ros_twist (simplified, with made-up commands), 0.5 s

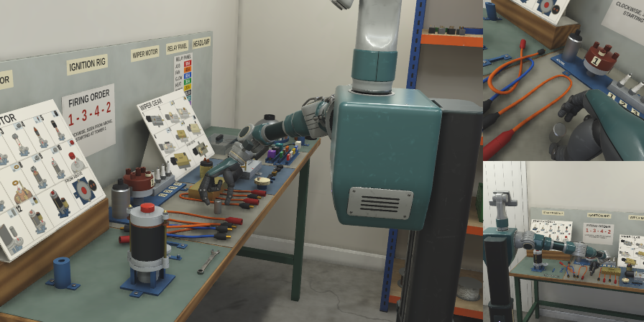R 418 -617 39, -5 31 -95, 99 16 0, 43, tips 15 18 124, 24 76 125, 6 76 126, -10 40 66, -21 39 60. Base. Camera 158 1017 656, 11 -95 -28, -99 -13 4

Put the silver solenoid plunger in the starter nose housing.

twist: {linear: {x: 0.001, y: 0.000, z: 0.000}, angular: {x: 0.00, y: 0.00, z: 0.00}}
gripper: {position: 0.028}
thumb: {thumb_x: 0.000, thumb_y: 0.015, thumb_z: 0.000}
index: {index_x: 0.000, index_y: -0.017, index_z: 0.000}
middle: {middle_x: 0.000, middle_y: -0.021, middle_z: 0.000}
ring: {ring_x: 0.000, ring_y: 0.000, ring_z: 0.000}
little: {little_x: 0.000, little_y: 0.000, little_z: 0.000}
cmd_vel: {linear: {x: 0.000, y: 0.000}, angular: {z: 0.000}}
